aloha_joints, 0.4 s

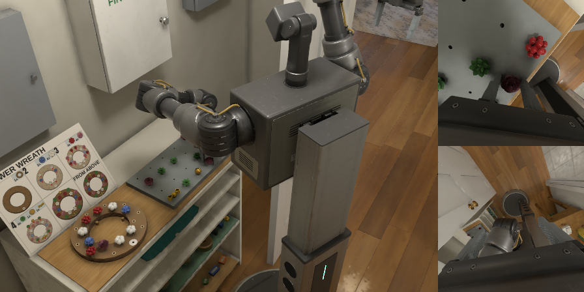R joints 158 -14 33 119 77 93 -161, 29 -372 1486, 2 11 -99, -100 -7 -3, 110. L joints 84 8 -115 100 -66 -10 131, 440 74 887, 0 0 -100, -77 -64 0, 43. Torso joints 841. Base. Camera -736 764 2031, 67 -42 -62, -55 -83 -3
[1.458, 0.141, -2.001, 1.743, -1.147, -0.182, 2.285, 0.39, 2.758, -0.241, 0.581, 2.085, 1.345, 1.627, -2.813, 1.00, 0.841, 0.000, 0.000, 0.000]

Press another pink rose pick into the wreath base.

[1.463, 0.142, -1.998, 1.749, -1.151, -0.180, 2.288, 0.00, 2.757, -0.240, 0.580, 2.085, 1.345, 1.627, -2.814, 1.00, 0.841, 0.000, 0.000, 0.000]
